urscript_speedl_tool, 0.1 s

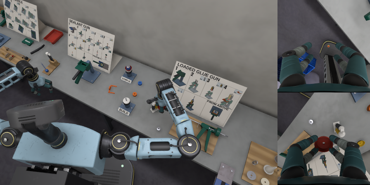R 88 1007 503, 0 100 0, -33 0 94, 27, tips 19 -22 130, 19 21 130, -19 22 130, -19 -22 130. L -634 989 625, 1 100 -1, 97 0 24, 59, tips 19 37 131, 19 -38 131, -19 -37 131, -19 37 131. Base. Camera 1180, -4 86 51, 100 5 0

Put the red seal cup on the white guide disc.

speedl(in_tool([-0.002, -0.002, 0.001, 0.00, 0.00, 0.00]), a=5) # right
rq_move(228) # right
set_thumb([0.000, 0.000, 0.000]) # right
set_index([0.000, 0.000, 0.000]) # right
set_middle([0.000, 0.000, 0.000]) # right
set_ring([0.000, 0.000, 0.000]) # right
speedl(in_tool([-0.002, 0.003, -0.001, 0.00, 0.00, 0.00]), a=5) # left
rq_move(122) # left
set_thumb([0.000, 0.000, 0.000]) # left
set_index([0.000, 0.000, 0.000]) # left
set_middle([0.000, 0.000, 0.000]) # left
set_ring([0.000, 0.000, 0.000]) # left
set_base([0.087, 0.197, -0.08])
